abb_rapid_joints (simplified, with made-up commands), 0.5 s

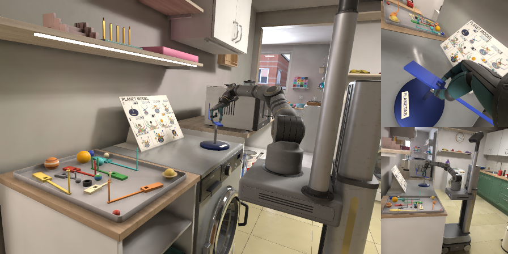R joints 74 62 65 52 -14 86 -63, 462 -284 146, -14 19 -97, 79 61 0, 14, tips 12 20 104, 13 56 105, 6 38 53. Torso joints 526. Base. Camera -21 922 348, 46 -87 -18, -88 -48 5
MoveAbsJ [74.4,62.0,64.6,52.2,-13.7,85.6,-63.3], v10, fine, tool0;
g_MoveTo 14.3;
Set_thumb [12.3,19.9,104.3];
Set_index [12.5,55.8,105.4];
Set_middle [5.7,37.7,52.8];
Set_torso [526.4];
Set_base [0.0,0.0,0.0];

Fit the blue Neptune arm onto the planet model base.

MoveAbsJ [76.0,63.9,63.3,57.4,-14.2,80.1,-64.8], v60, fine, tool0;
g_MoveTo 0.4;
Set_thumb [12.5,28.7,102.4];
Set_index [13.7,47.5,103.4];
Set_middle [5.6,37.8,52.8];
